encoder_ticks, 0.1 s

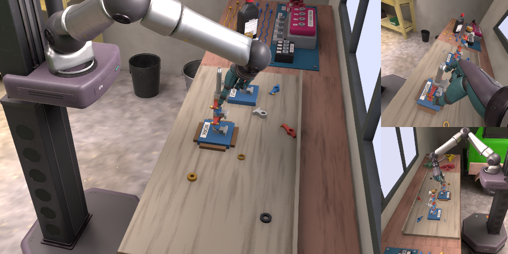R joints 33 60 50 83 -3 67 -75, 496 93 195, -38 0 -93, 1 100 0, 58, tips 15 -4 124, 15 95 125, 6 44 74, -10 40 66, -21 39 59. Torso joints 704. Base. Camera 661 -987 864, -20 78 -59, 97 24 0
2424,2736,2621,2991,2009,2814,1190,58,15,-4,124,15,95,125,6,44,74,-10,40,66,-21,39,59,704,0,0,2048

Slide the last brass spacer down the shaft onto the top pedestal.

2433,2727,2625,2965,2014,2844,1188,43,15,7,119,15,83,114,6,44,74,-10,40,66,-21,39,59,704,0,0,2048
